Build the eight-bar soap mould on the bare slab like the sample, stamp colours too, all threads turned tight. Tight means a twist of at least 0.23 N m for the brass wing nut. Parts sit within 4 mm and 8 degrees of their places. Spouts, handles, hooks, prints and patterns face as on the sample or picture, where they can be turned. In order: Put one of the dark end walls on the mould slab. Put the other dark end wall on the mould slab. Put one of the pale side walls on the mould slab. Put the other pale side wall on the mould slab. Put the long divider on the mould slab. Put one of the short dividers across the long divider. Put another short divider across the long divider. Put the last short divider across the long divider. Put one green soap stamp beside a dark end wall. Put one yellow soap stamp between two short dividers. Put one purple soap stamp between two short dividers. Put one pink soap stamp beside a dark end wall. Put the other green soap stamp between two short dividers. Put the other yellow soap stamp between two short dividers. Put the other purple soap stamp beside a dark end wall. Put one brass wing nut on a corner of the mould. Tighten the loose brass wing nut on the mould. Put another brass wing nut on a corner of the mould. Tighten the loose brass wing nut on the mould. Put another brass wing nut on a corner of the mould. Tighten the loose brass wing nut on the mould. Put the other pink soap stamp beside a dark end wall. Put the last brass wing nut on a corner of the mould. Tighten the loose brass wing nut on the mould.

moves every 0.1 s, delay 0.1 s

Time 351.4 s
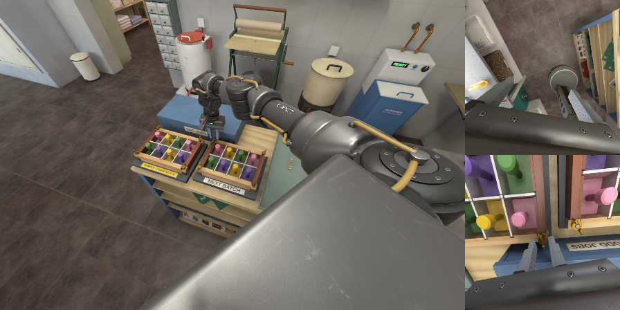C553 R482663404500600500402500519024e515573358 L354564236500600500581500559110e381487179 E464553

R501499500500448500500
R500500500500441500500
R500500500500441500500
R500499500500441500500
R500499500500440500500
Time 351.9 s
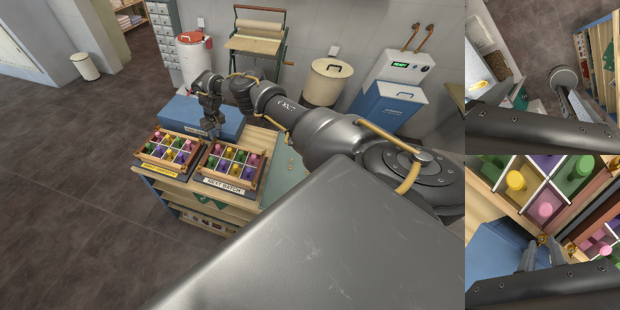C553 R482663404500600500425499434024e518570360 L354565236500600500581500559110e381487179 E464553

R500500500500440500500
R500500500500440500500
R500500500500440500500
R501500500500440500500
R500500500500441500500e500495500
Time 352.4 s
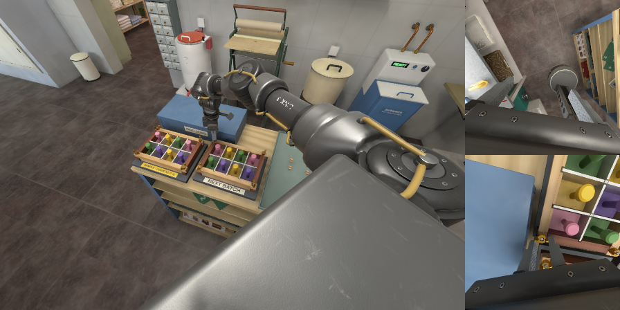C553 R482663404500600499530499405024e518565361 L354565236500600500581500559110e381487179 E464553

R500500500500440500500e500499499
R500500500500441501500e501502501
R500500500500441501500
R501500500500440500500e501499500
R500499500500440500500e499501499
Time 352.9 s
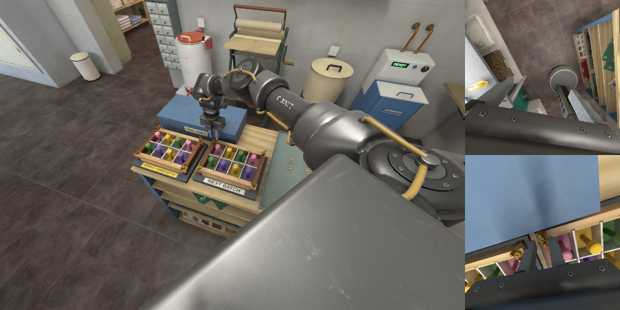C553 R482663404500600499595500468024e519565361 L354565236500600500581500559110e381487179 E464553

R500500500500440500500e500502499
R500500500500441500500e501499499
R500500500500441501500e502500501 L500500500
R500499500500440501500e501500502
R501500500500440500500e500500500
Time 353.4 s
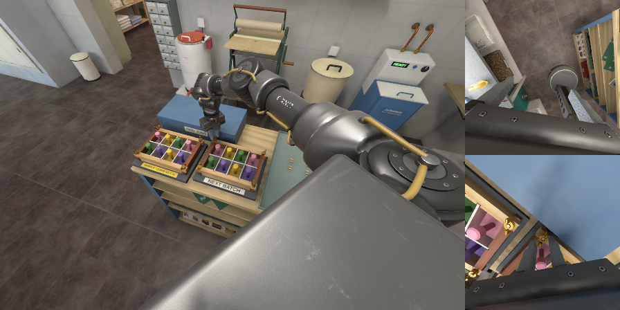C553 R482663404500600499568501573024e519565361 L354565236500600500581500559110e381487179 E464553

R500500500500440500500e499499499
R500500500500440500500e499500500
R500499500500440501500e501500502
R500500500500440501500
R500500500500439500500
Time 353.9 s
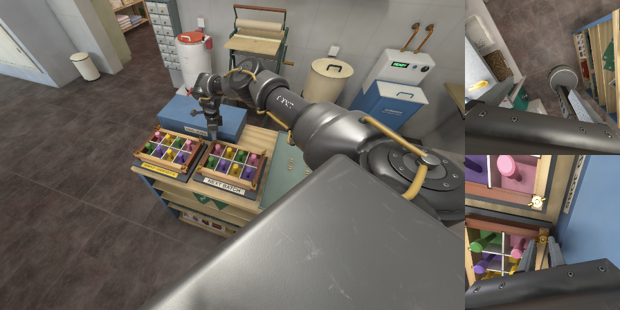C553 R482663404500600499481501598024e519565361 L354565236500600500581500559110e381487179 E464553

R500499500500440500500
R500500500500452500500
R500501500500476500500
R500504499500493500500
R500508500
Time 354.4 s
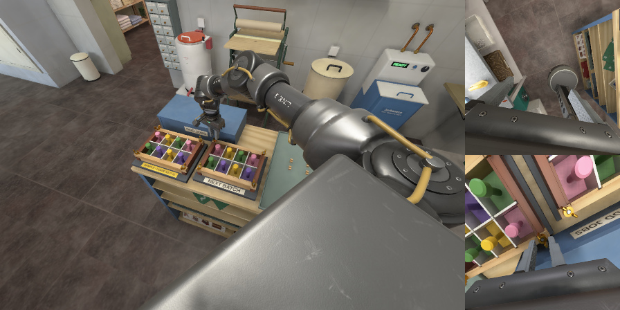C553 R482664404500600499419500559024e518561361 L354565236500600500581500559110e381487179 E464553

R501509500
hold
hold
hold
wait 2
R500500500500500500476
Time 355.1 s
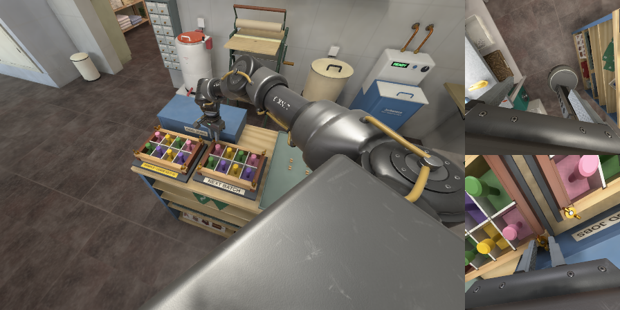C553 R482666404500600499420500560024e517563361 L354565236500600500581500559110e381487179 E464553

hold
hold
hold
hold
hold
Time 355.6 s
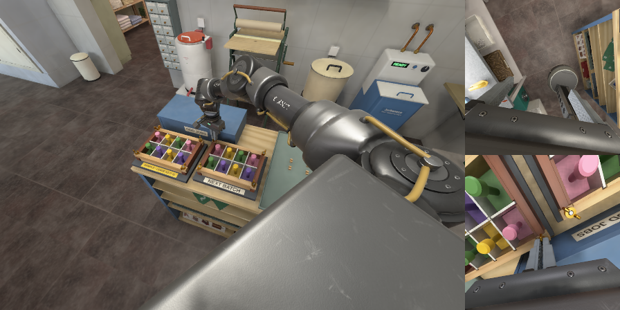C553 R482666404500600499420500560004e517563361 L354565236500600500581500559110e381487179 E464553

R500500500500512500500
R500500500500533500500
R500500500500550500500e502514498
R500500500500556500500
R500500500500557500500
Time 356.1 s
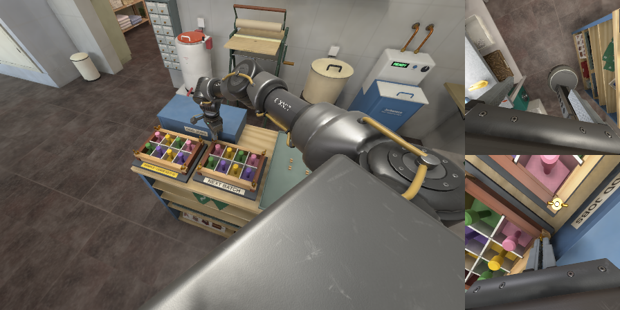C553 R482666404500600499466501594004e517567360 L354565236500600500581500559110e381487179 E464553

R500500500500557500500
R500499499500558500500
R500499499500557500500
R500499499500557500500
R500499499500557500500
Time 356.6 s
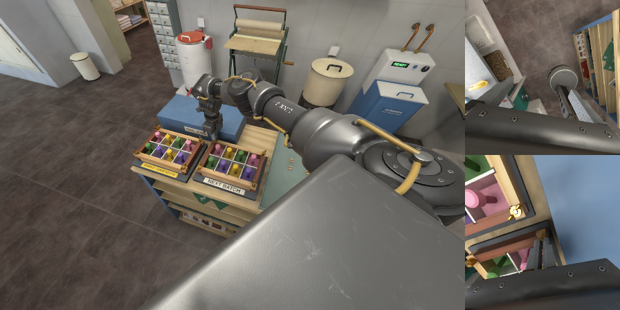C553 R482666404500600500561500580004e517572358 L354565236500600500581500559110e381487179 E464553

R500499499499558500500
R500499498499558500500e493505495
R500499498500557499500e497501498
R500499498499557499500e499498499
R500499498499557500500
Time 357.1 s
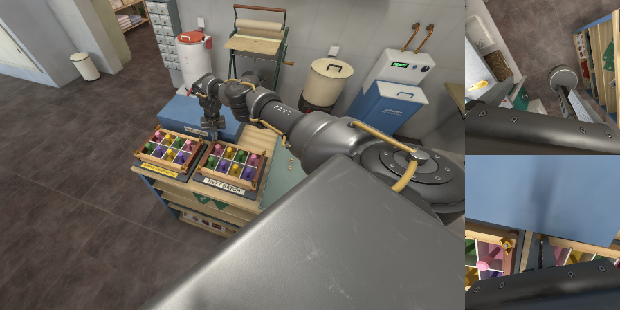C553 R482666404500600500600500491004e514574357 L354565236500600500581500559110e381487179 E464553

R500499498500556500500e499501500
R500499498500557500500e498501500
R499499498499557500500e498499499
R499499498499557500500e498499499
R499499498500557500500e499501500
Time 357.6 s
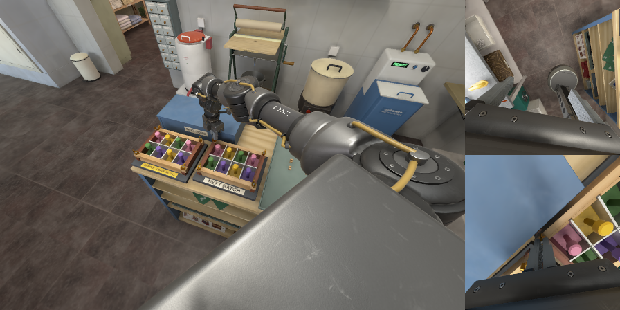C553 R482666404500600499547499412004e513574357 L354565236500600500581500559110e381487179 E464553

R499499499500557500500e501499501
R499499499499557500500e501497501
R499499499500558500500
R499499499500558500500e501501500
R499499499500557500500e500500501
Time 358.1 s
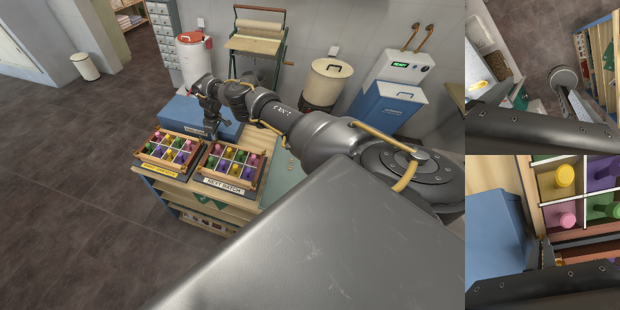C553 R482666404500600500459500409004e514574357 L354565236500600500581500559110e381487179 E464553

R499499499500557500500e499500500
R499499500500557500500e499500499
R499499500500557500500e499499500
R499499500500546500500
R500499500500524500500e501499501
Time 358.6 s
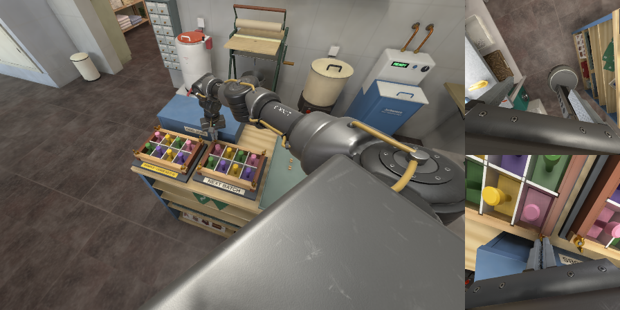C553 R482666404500600500401500483004e514574357 L354565236500600500581500559110e381487179 E464553

hold
hold
hold
R500499500500500500520
hold
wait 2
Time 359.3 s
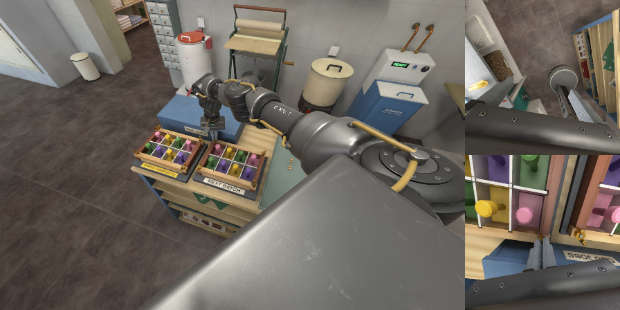C553 R482666404500600500400500496011e514574357 L354565236500600500581500559110e381487179 E464553

hold
hold
R500498500
R500494500
R500492500
R500493500
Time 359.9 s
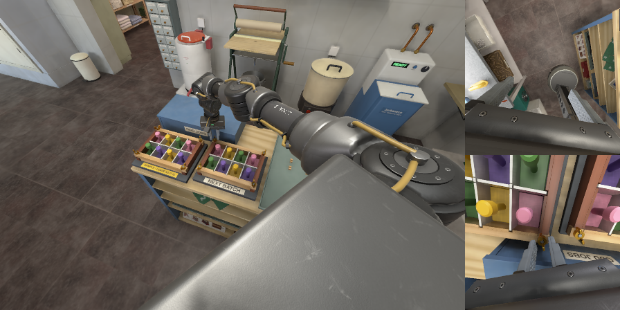C553 R482665404500600500400500496024e516573358 L354565236500600500581500559110e381487179 E464553

R500496500500487500500
R500498500500465501500
R501499500500448501500
R501500500500442500500
R500500500500440500500
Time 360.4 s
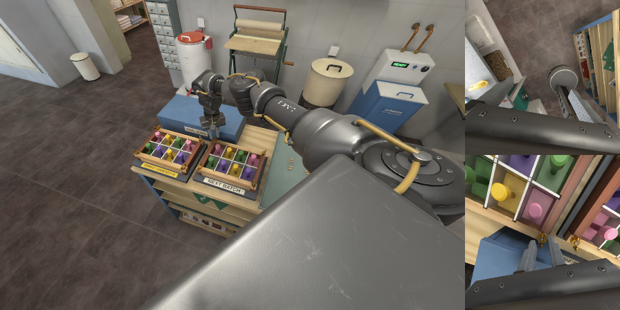C553 R482663404499600500415499447024e518570360 L354565236500600500581500559110e381487179 E464553

R499500500500440500500e500488503
R500500500500440500500
R501499500500440500500
R501500500500441500500e501494501
R501500500500440500500e500498500
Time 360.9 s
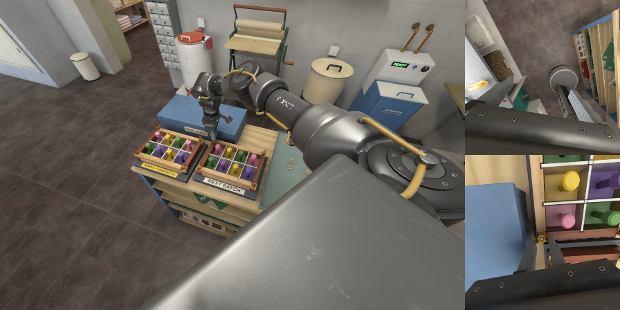C553 R482663404500600499492499400024e518565361 L354565236500600500581500559110e381487179 E464553

R500500500500441501500e500501501
R499500500500441501500
R500500500500440500500e499500499
R500500500500440500500e498501499
R500500500500440500500e500502499
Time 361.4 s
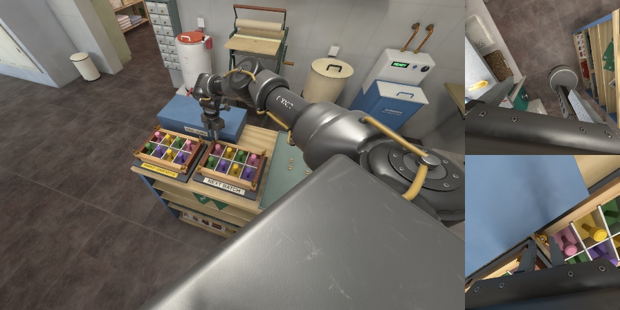C553 R482663404500600499587499452024e518565361 L354565236500600500581500559110e381487179 E464553

R500500500500440501500e501500501
R500500500500440501500e502500500
R500500500500440500500e500500499
R500500500501440500500e501500500
R500500500500441500500e500499500
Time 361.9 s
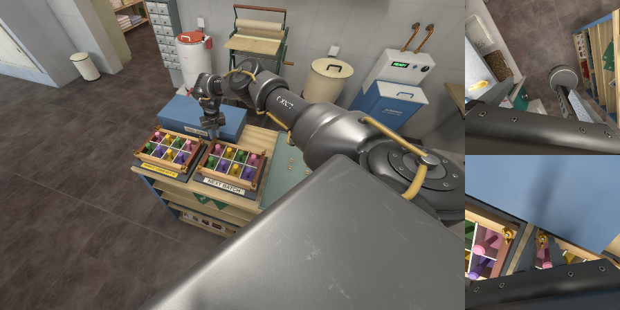C553 R482663404500600499586500552024e518565361 L354564236500600500581500559110e381487179 E464553

R501499500500440501500e502499501
R500500499500440500500e501500500
R500500500500440500500e500500499
R500501500500441500500e500502499
R500499501500440501500
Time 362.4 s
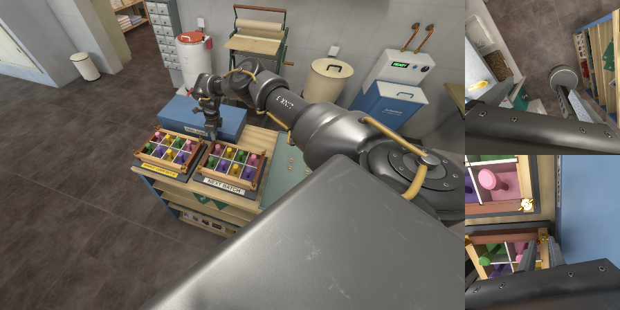C553 R482663403500600500508500600024e518565361 L354565236500600500581500559110e381487179 E464553

R500500500500439501500
R500500500500440500500
R500500500500441500500
R500500500500453500500
R501501499500475500500
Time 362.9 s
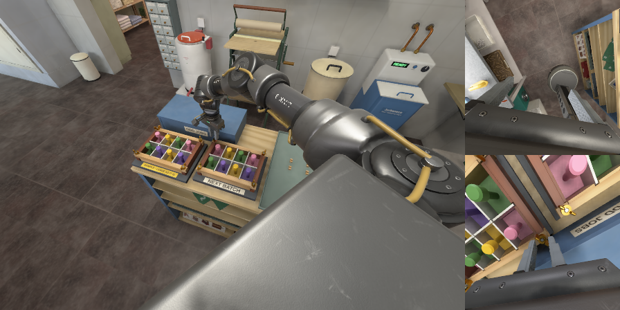C553 R482663404500600500413500549024e517560361 L354565236500600500581500559110e381487179 E464553

R500504499
R500508500
R500509500
hold
hold
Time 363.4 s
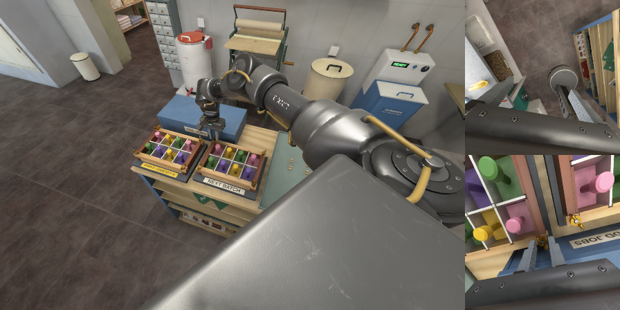C553 R482666404500600499407500538024e517562361 L354565236500600500581500559110e381487179 E464553

hold
hold
hold
R500500500500500500476
hold
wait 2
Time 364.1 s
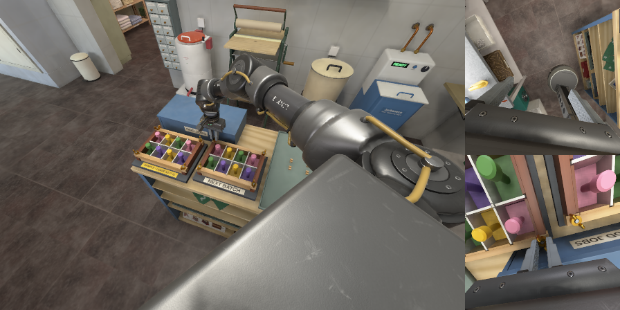C553 R482666403500600499407500538009e517562361 L354565236500600500581500559110e381487179 E464553

hold
hold
R500500500500504500500
R500500500500523500500
R500500500500544500500
